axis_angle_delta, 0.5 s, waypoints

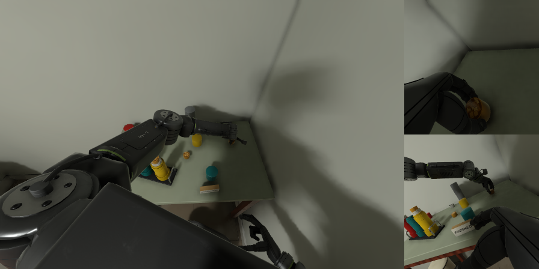R 198 -88 102, -17 92 -34, 98 18 0, 77, tips 13 -6 105, 20 84 105, 5 84 105, -8 34 55, -18 32 50. L 624 50 30, 0 0 -100, -100 4 0, 30, tips 13 -16 104, 20 -58 105, 6 -58 105, -9 -34 52, -17 -33 47. Base. Head 23 52. Camera 122 28 676, 57 24 -78, 39 -92 0

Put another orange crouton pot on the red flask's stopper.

right position: 0.0 0.0 0.0; rotation: -0.98 -0.20 -0.03 0.1; thumb: 0.0 -0.1 0.0; index: 0.0 0.0 0.0; middle: 0.0 0.0 0.0; ring: 0.0 0.1 -0.1; little: 0.0 0.0 0.0
left position: -7.0 2.8 9.4; rotation: -0.01 0.02 -1.00 12.9; gripper: 1.5; thumb: 0.1 -1.4 -0.3; index: -0.1 0.6 -0.1; middle: 0.0 0.7 -0.2; ring: 0.0 -0.1 -0.4; little: 0.0 -0.1 -0.3
base: 0.0 0.0 0.0
